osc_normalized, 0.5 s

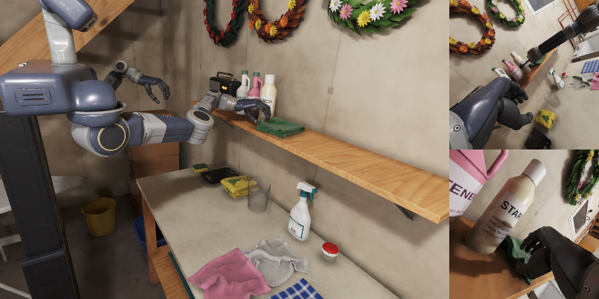R 739 -3 510, 54 -38 -75, 61 -44 66, 28, tips 15 25 124, 21 68 125, 4 69 125, -13 69 122, -27 71 110. L 404 369 552, 36 -30 -88, -67 57 -47, 29, tips 15 -25 124, 21 -68 125, 4 -69 125, -13 -68 122, -27 -71 109. Base. Camera 40 -860 794, 47 80 -37, 87 -50 3

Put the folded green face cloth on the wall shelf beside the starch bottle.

[0.019, -0.017, -0.002, -0.005, -0.006, 0.000, 0.41, 0.000, 0.000, 0.000, 0.000, 0.000, 0.000, 0.000, 0.000, 0.000, 0.000, 0.000, 0.000, 0.000, 0.000, 0.000, 0.000, 0.000, 0.000, 0.000, 0.000, 0.000, 0.40, 0.000, 0.000, 0.000, 0.000, 0.000, 0.000, 0.000, 0.000, 0.000, 0.000, 0.000, 0.000, 0.000, 0.000, 0.000, 0.000, 0.000, 0.000]
